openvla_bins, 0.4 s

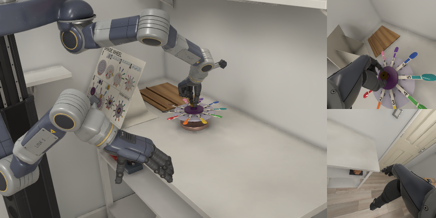R -47 155 862, 15 86 49, 99 -16 -2, 96, tips 15 -12 123, 21 106 124, 4 106 125, -13 107 122, -28 104 102. L 121 -26 1506, 7 91 40, 44 34 -83, 11, tips 11 -29 124, 19 -66 126, 7 -45 74, -10 -41 65, -21 -40 59. Base. Camera 1496, -7 -91 -41

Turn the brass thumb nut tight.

128 128 128 128 128 128 255 128 128 128 128 128 128 128 128 128 128 128 128 128 128 128 128 128 128 128 128 128 52 129 135 129 126 122 129 128 128 128 128 128 128 128 128 128 128 128 128
